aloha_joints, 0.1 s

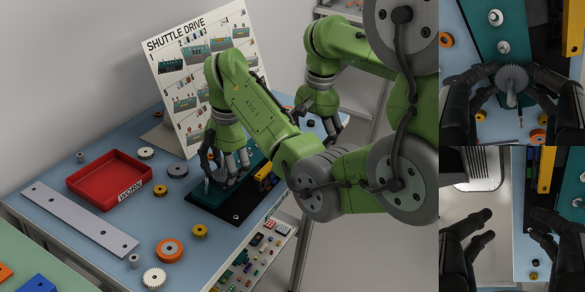R joints -15 -66 81 87 45 -128 60, 305 -141 962, 0 -1 -100, 100 0 0, 53, tips 18 -35 147, 18 34 147, -18 35 147, -18 -34 147. L joints -26 -15 50 70 47 -132 59, 430 33 919, 0 1 -100, -97 26 0, 36, tips 19 26 146, 18 -26 147, -18 -27 147, -18 26 146. Torso joints 823. Base. Camera 35 637 1530, 45 -67 -59, -82 -57 2
[-0.450, -0.265, 0.871, 1.215, 0.825, -2.300, 1.029, 0.29, 0.019, 0.026, 0.146, 0.018, -0.026, 0.147, -0.018, -0.027, 0.147, -0.018, 0.026, 0.146, -0.257, -1.145, 1.409, 1.513, 0.784, -2.227, 1.047, 0.42, 0.018, -0.035, 0.147, 0.018, 0.034, 0.147, -0.018, 0.035, 0.147, -0.018, -0.034, 0.147, 0.823, 0.000, 0.000, 0.000]

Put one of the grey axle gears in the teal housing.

[-0.446, -0.276, 0.906, 1.214, 0.851, -2.339, 1.051, 0.39, 0.019, 0.031, 0.146, 0.018, -0.033, 0.146, -0.018, -0.033, 0.147, -0.018, 0.032, 0.146, -0.258, -1.146, 1.412, 1.513, 0.786, -2.230, 1.049, 0.43, 0.018, -0.035, 0.147, 0.018, 0.034, 0.147, -0.018, 0.035, 0.147, -0.018, -0.035, 0.147, 0.823, 0.000, 0.000, 0.000]
